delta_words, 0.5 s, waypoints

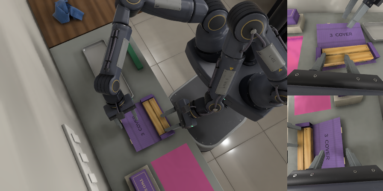R -66 961 254, 27 90 -34, -88 9 -46, 60. L 92 986 257, -75 63 -20, -26 0 97, 52. Base. Camera 1021, 0 93 36, 100 0 0

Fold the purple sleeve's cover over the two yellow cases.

R right 2 down 27 away 2 tipaway 0 L right 1 down 6 near 1 tipright 1 B500500500
